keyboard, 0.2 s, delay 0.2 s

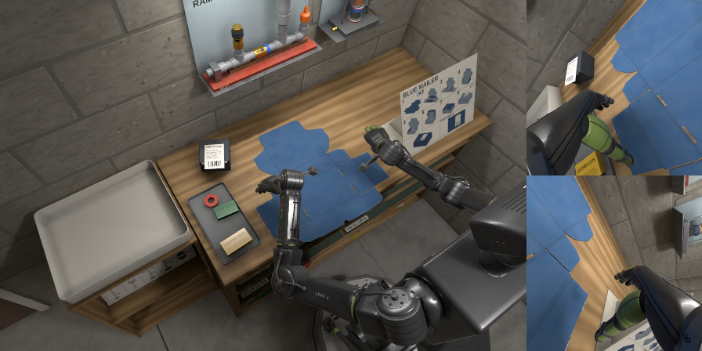R 443 1112 802, 38 87 33, -46 -13 88, 96, tips 15 -12 123, 21 106 124, 4 106 125, -13 107 122, -28 104 102. L 49 1126 573, 1 97 -25, 53 -22 -82, 96, tips 15 12 123, 21 -106 124, 4 -106 125, -13 -107 122, -28 -104 102. Base. Camera 1990, 0 86 51, 100 0 0

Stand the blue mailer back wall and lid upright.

R> a8 f4 s4 k6 q1 j2
